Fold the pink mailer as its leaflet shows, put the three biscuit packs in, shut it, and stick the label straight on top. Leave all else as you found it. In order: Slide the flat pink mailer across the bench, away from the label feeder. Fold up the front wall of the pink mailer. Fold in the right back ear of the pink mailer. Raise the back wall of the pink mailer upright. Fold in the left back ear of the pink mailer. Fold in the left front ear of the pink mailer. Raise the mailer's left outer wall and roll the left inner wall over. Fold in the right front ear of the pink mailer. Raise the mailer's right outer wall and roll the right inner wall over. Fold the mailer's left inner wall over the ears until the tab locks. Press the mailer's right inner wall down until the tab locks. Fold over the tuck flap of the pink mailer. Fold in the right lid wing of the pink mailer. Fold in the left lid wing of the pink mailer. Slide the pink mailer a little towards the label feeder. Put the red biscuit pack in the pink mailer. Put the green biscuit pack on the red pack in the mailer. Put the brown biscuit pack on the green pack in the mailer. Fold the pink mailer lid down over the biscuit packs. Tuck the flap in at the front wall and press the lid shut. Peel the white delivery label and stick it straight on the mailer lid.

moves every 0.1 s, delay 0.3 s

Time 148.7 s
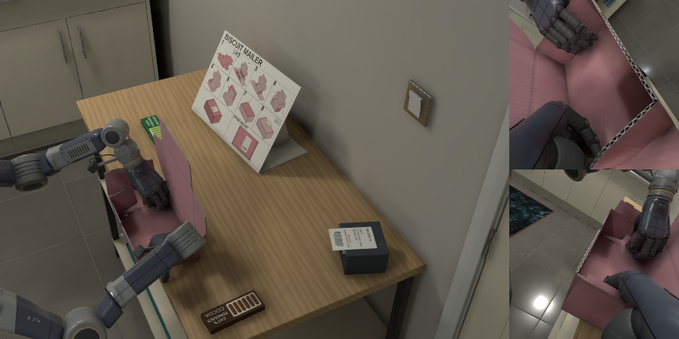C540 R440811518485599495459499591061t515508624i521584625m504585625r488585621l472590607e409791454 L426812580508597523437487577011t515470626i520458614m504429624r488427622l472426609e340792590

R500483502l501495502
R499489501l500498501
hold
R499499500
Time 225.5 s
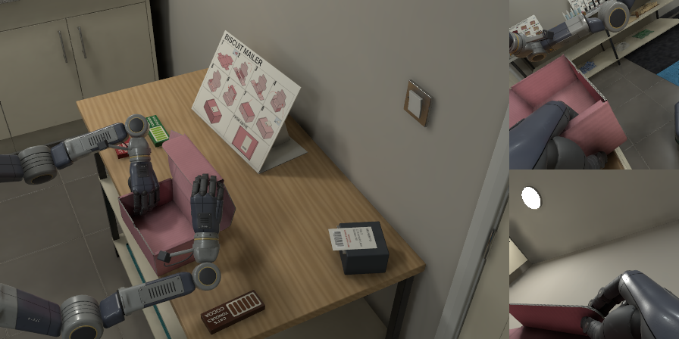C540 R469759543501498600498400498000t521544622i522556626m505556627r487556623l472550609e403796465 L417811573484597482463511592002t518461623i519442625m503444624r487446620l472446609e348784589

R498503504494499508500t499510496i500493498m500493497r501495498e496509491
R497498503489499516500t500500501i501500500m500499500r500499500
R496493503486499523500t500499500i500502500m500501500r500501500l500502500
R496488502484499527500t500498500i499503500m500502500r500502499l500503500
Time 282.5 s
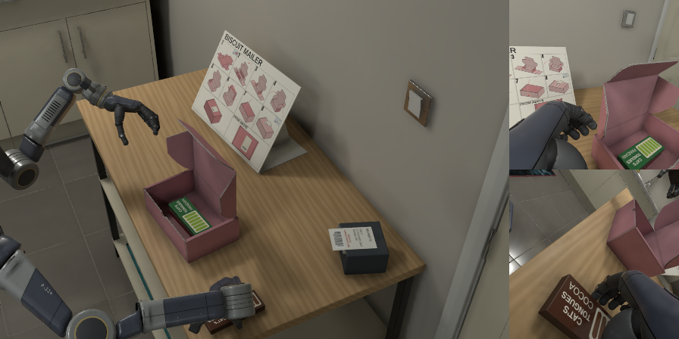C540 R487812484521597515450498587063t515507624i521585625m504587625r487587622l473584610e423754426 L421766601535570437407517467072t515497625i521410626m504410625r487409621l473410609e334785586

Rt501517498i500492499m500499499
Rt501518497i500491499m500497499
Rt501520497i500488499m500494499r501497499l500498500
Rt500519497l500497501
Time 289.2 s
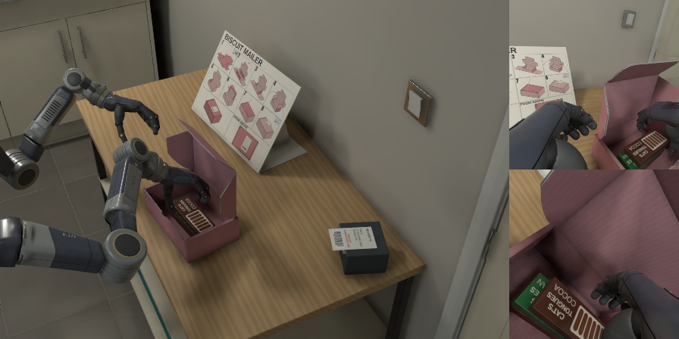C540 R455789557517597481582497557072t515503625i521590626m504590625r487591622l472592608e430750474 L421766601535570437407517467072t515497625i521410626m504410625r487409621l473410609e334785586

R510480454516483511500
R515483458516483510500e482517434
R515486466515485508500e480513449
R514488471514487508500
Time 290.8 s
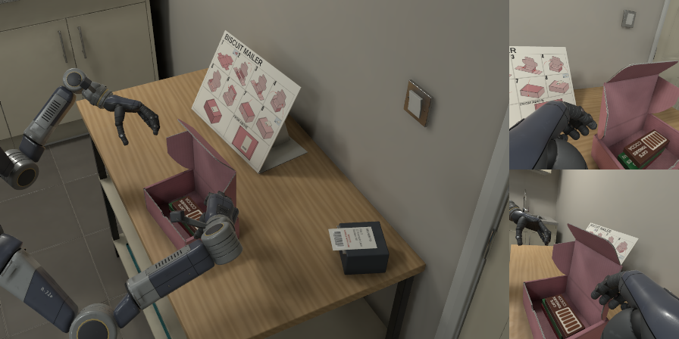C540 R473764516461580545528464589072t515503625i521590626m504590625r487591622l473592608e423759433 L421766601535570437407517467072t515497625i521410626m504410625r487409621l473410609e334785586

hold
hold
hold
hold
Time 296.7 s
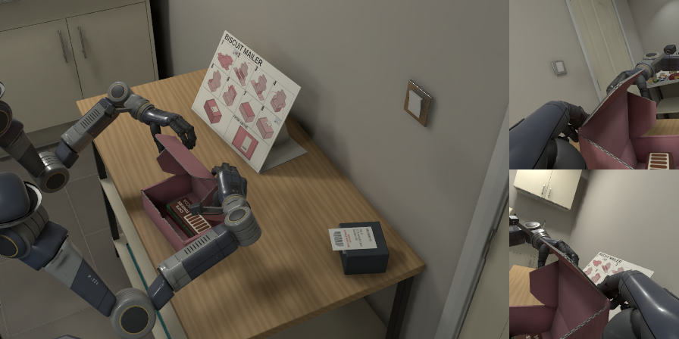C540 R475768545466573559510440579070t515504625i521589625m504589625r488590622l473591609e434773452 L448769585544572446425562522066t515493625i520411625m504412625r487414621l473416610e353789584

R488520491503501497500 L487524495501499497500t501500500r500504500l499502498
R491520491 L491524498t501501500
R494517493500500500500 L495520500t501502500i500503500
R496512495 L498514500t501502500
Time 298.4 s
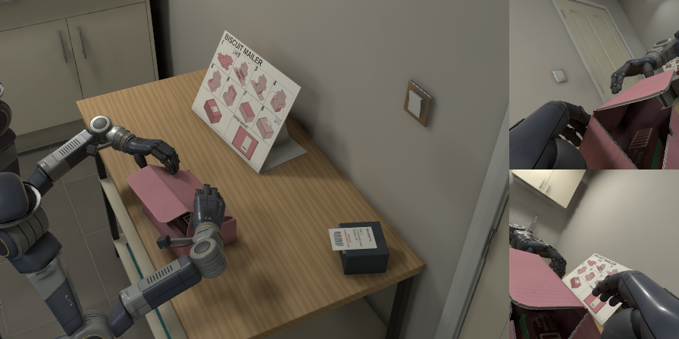C540 R466777535483576563511437577086t516495624i521596626m504596625r487596622l473594607e415785447 L438786580557568454433571523056t516486624i521413625m504417625r487421621l472420609e339795565

R488487503474514504500t500501500
R483487506475515505500
R479487510476516505500
R475491517480516505500
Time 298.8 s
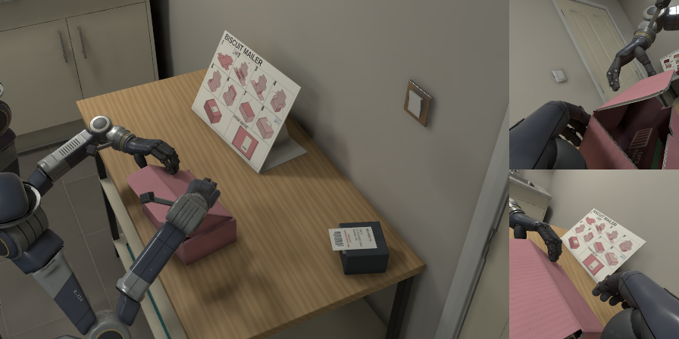C540 R464771534490594532530472591085t515496624i521596626m504597625r487597622l472595607e427776442 L438786580557568454433571523056t516486624i521413625m504417625r487421621l472420609e339795565

R472497525484514505500
R472503531491511503500
R475507532496509502500e508491535
R481507525499506501500
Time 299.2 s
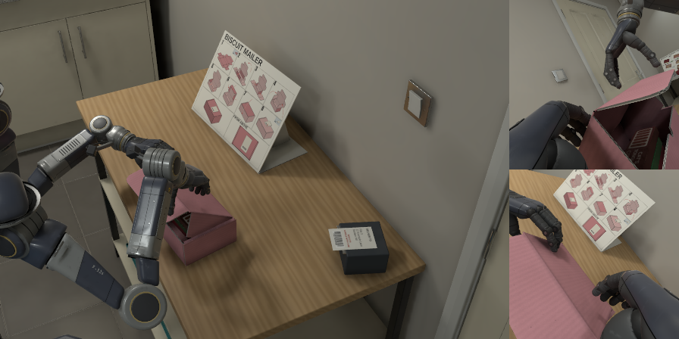C540 R455767537487599500552507585084t515497624i521596626m504597625r487597622l472595607e445759452 L438786580557568454433571523056t516486624i521413625m504417625r487421621l472420609e339795565

R487506517500504500500
R493510508504502497500
R498513502509500493500
R499513499512500490500
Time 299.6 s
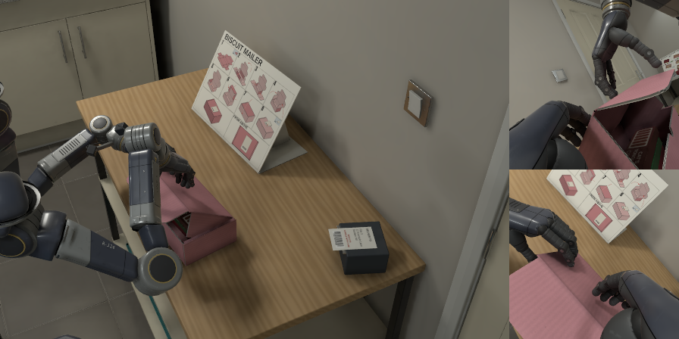C540 R445769550483598492563517576084t515497624i521596626m504597625r487597622l472595607e450754467 L438786580557568454433571523056t516486624i521413625m504417625r487421621l472420609e339795565

R500511498512500489500
R501510499511500490500
R503511501510500492500e484518479
R505511503508500494500 Lt499505500
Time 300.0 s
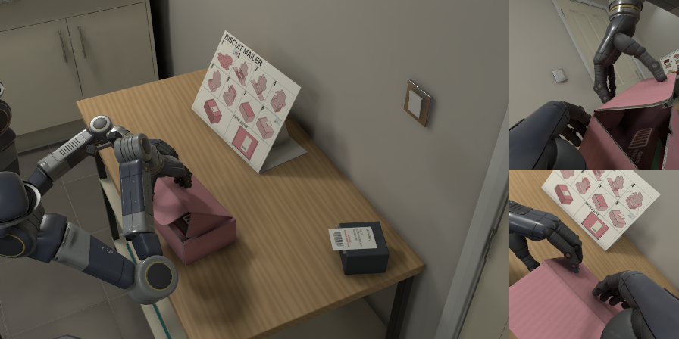C540 R443774552492600504565503576085t515497624i521596626m504597625r487597622l472595607e446761464 L438786580557568454433571523056t516486624i521413625m504417625r487421621l472420609e339795565

R506511504506500495500 L500502499
R508510505
R508509505501500499500 Lt499505500
R505505504t499503501
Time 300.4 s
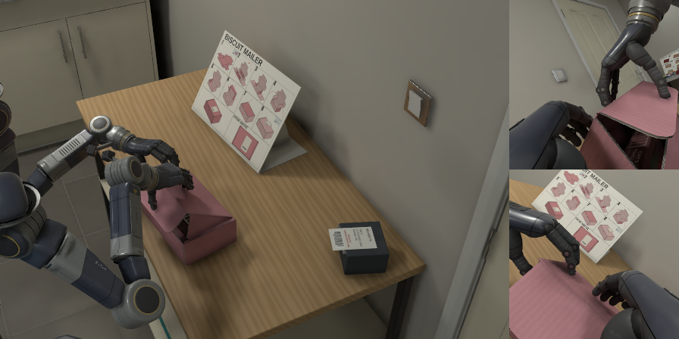C540 R445778553504598518564483575086t515496624i521596626m504597625r487597622l472595607e439768455 L438786580557568454433571523054t516485624i521415625m504417625r487421621l472420609e339795565

hold
Lt499512500i500495500m500494500r500489500l501492500
Rt499505501 Lt499514500l501491500
R500501500 Lt499516500m500495500
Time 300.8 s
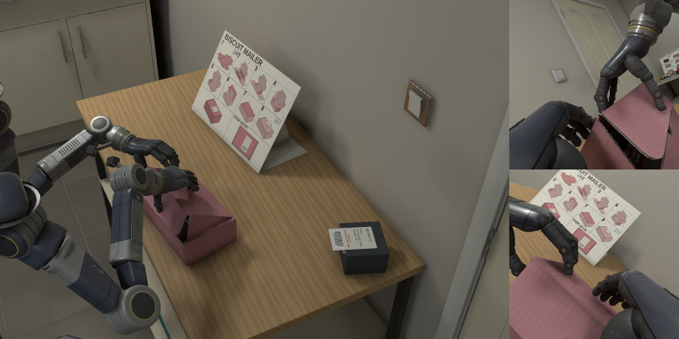C540 R448782555507598521564480574087t516494624i521596626m504597625r487597622l472595607e437770454 L438786580557568454433571523054t516485624i521416625m504417625r487421621l472420609e339795565

Rt498506501 Lt499517500
R501501501 Lt499519499l499498500
R505503504499500501500 Lt499520499
R509506506497500502500t498506501 Lt499521498
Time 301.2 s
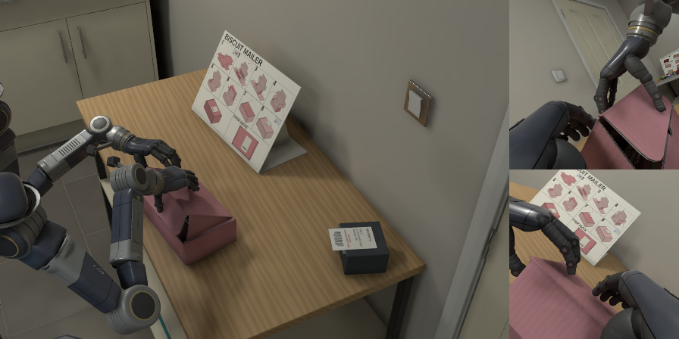C540 R448782555507598521564480574087t516495624i521596626m504597625r487597622l472595607e437770454 L438786580557568454433571523060t515486624i521411625m504411625r487411621l473411609e339795565

R510506507496500503500 Lt499523498
R508505506496500503500t498506500 Lt500524497
R505505504498500502500 Lt500525497
R502505502 Lt500526496
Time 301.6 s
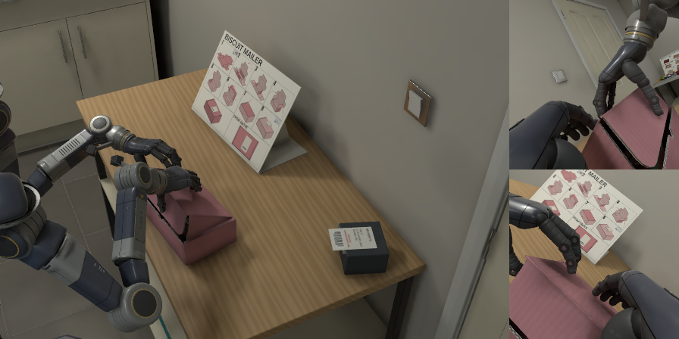C540 R450783557505598519564483575086t515496625i521596626m504597625r487597622l472595607e439769456 L438785580557568454434571523062t515488625i521411625m504411625r487410621l472410609e339795566

R500505500 Lt499527495
R499506499 Lt500528495
R497506499499500500500t498506501 Lt500529495
R496507498 Lt500531494
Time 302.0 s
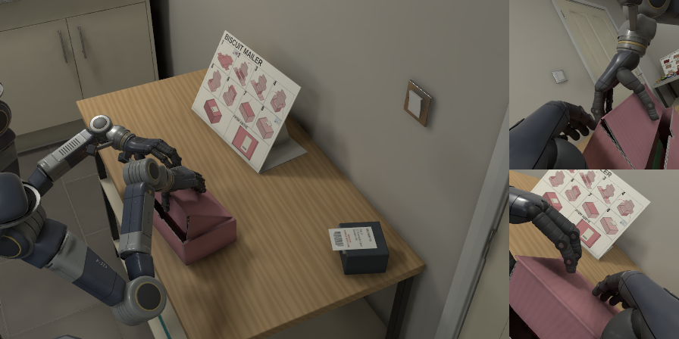C540 R452785558501599515565488575085t515496624i521596626m504597625r487597622l472595607e440768458 L439785580557568454434571523063t515489625i521411625m504411625r487410621l472410609e339795566

R494507496l500502499 Lt500529494
R491507495m500497500e498501495 Lt501527494
R489506494498499502500i499494501m500494501e498501495 Lt501525495
R486504492t499504501i499492502m500492501e496503496 Lt501521495
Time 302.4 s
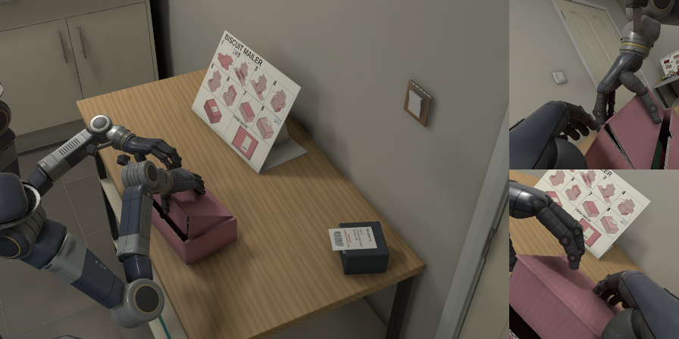C540 R451787557502599515565487575087t515497624i521599625m504599625r487597622l472596607e439769457 L439785580557568454434571523065t515491625i521411625m504411625r487410621l472410609e339795566

R482504490i500491502m501490501r500499500e495505495 Lt501519496
R481503488497501501500t500501501m501490501e496504497 Lt501518496
R483502485492504502500t501497500i500495501m501491501 Lt501520497
R486501484488506502500t501496499i500497500m500492500 Lt501516498
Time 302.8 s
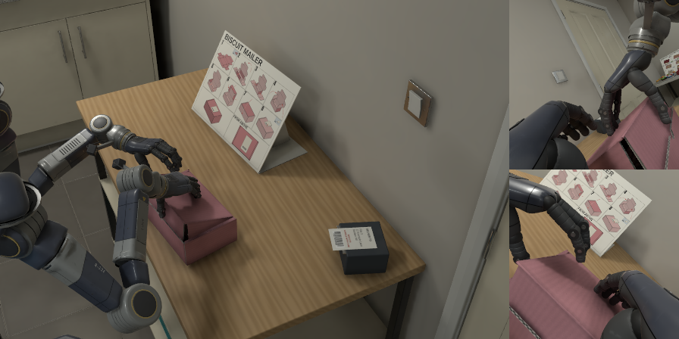C540 R448788555502599515565488575086t514500625i520600625m503602625r487598622l473596607e437771455 L439785580557568454434571523064t516490624i521411625m504411625r487410621l472410609e339795566

R486503485489506503500i501500500 Lt500516498
R485505487492504503500i500503499
R484507493495502502500i500504500
R484508500497500502500i500503500m500499501 Lt499518499
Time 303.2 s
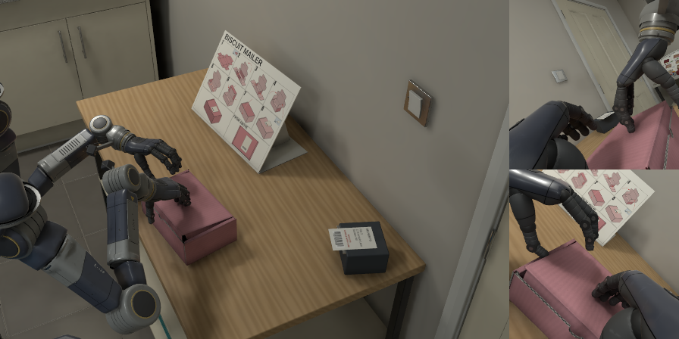C540 R442788549501600506569495572080t514499625i521593626m505595625r487597622l473596607e438771456 L438785580557568454434571523066t517492622i521411625m504411625r487410621l472410609e339795566

R487507504i500501500m500500501 Lt499516499
R492506505m500502501 Lt499517498
Rm500502500 Lt499516498
R497503502m501503500 Lt499517498
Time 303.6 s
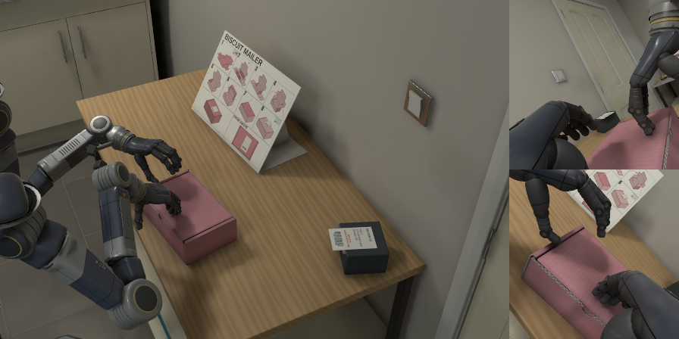C540 R435791545498600498572503570082t514497624i521597626m504592625r487597622l473596607e437772459 L438785580557568454433571523066t517491622i521411625m504411625r487410621l472410609e339795566

Rm502504501 Lt499516499
Rm502504501 Lt499517499
R498501501t501505500i500496500m501495501r500495500l500495502 L499503501t499506501i500505500m500505500r500505500l500504500
R499496501t501512500i500489500m501488500r500488500l500489503 L498497503t499496502m500510500l500504500
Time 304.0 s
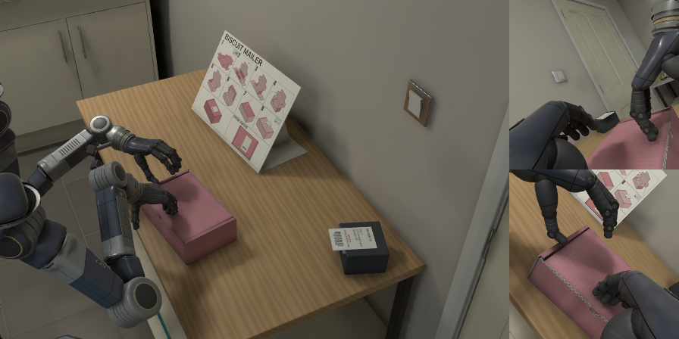C540 R433792546498600498572502570082t514497624i521597626m503593625r487597622l473596607e437772461 L438785580557568454433571523066t516491622i521411625m504411625r487410621l472410609e339795566

R499489501t500512500i500489500r500488500l500488502 L495489507t499496502i500505500m500505500r500505500l500502500
R500481500t500511500i500490500m500488500r500488500l500490500e509490506 L491480513t499500501i500505500m500505500r500505500l499498499
R503479498501500500500t500511500i500489500m500488500r500488500l500494499e509489503 L487476517500498501500t500499500i500505500r500505500l499497498
R509483494503501501500t500510500i500489500m500488500r500488500l499492499e504495493 L486474524501492508500t500498500i500503500l499497498
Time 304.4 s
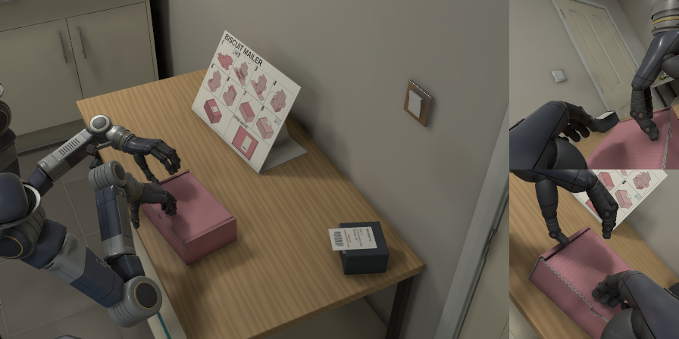C540 R433791547498600498572503570072t515503624i521591626m504588626r487591622l473589609e437772461 L438785580556568454433571523060t516490624i521415625m504416625r487414621l473416611e339795566

R515489491505501503500t500510500i500488500m500489500r500488500l499489500 L488474529502485515500t500495500i500502500l499501498
R519494489506500503500t500510500m500495500r500495500l500494500 L494479526503479521500t500498500i500501500l499496498
R521498484505501503500t500508500i500493500m500497500r500495500l500495500 L499485521504475524500i499500500l499501498
R525499476505501503500t500504500i500495500 L502486518504474525500i500499500
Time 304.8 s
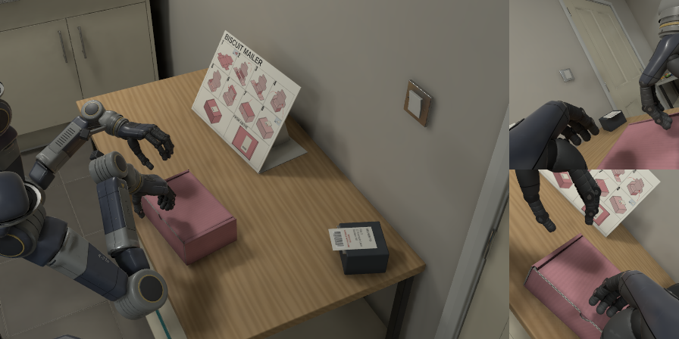C540 R435784546497600500572503569042t515517625i521577626m504572625r487575622l473577609e440769462 L433776589555572457428567519052t515488624i521420625m504420626r487420621l473418611e342794570

R526499470506501504500i500497499r500497500l500498500 L503486517504474524500l500502500e526484538
R521499473505501503500t500507498i500495498m500497499 L502488514503479519500
R515499481503500502500t500501500i501500500m500499500e489501481 L501492511502485513500
R507499491i500501501 L500496506501492507500
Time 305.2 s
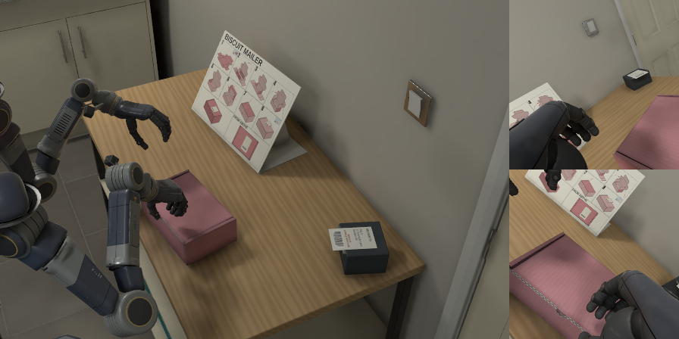C540 R445782539492599508572501569024t515527625i521566626m504566625r487567622l472568609e435772450 L432769600538590478408537492050t515486624i521421625m504421626r487420621l472418609e349791581

hold
Rm500501500
L499500499
hold
